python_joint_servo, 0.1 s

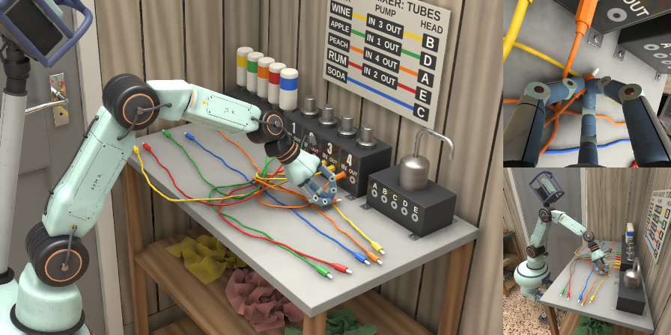R joints 8 12 92 -31 30 110, 637 -156 24, 53 -36 -77, -17 -93 32, 4, tips 0 -12 146, 6 3 144, -8 8 146. Torso joints 20. Base. Camera -453 -1343 975, 51 71 -48, 82 -58 1
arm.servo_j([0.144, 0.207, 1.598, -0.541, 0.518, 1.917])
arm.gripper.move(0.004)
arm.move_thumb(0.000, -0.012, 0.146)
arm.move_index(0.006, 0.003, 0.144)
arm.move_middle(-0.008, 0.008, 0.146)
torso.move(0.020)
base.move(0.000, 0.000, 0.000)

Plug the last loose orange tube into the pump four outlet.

arm.servo_j([0.142, 0.194, 1.604, -0.538, 0.527, 1.913])
arm.gripper.move(0.000)
arm.move_thumb(0.000, -0.004, 0.142)
arm.move_index(0.001, 0.000, 0.141)
arm.move_middle(0.001, 0.000, 0.140)
